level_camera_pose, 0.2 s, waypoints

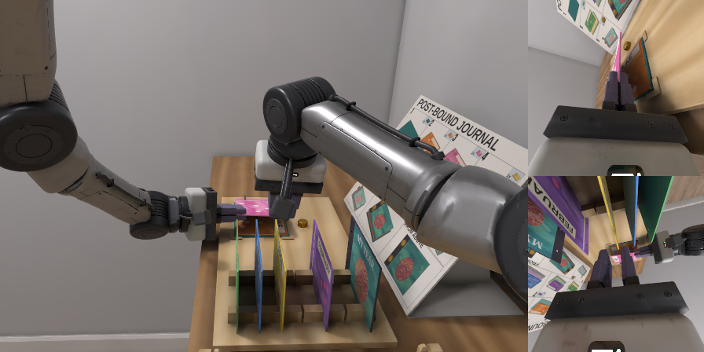R 37 289 599, -8 93 35, -100 -6 -7, 18. L -40 396 776, 94 9 32, -2 97 -23, 2. Base. Camera 452, 1 38 93, 100 -3 0
R509572400492593535400494493018 L490599444594509532498597477002 B500500500

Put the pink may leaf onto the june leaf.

R509574393497594535400499493018 L490599444594509532497598481040
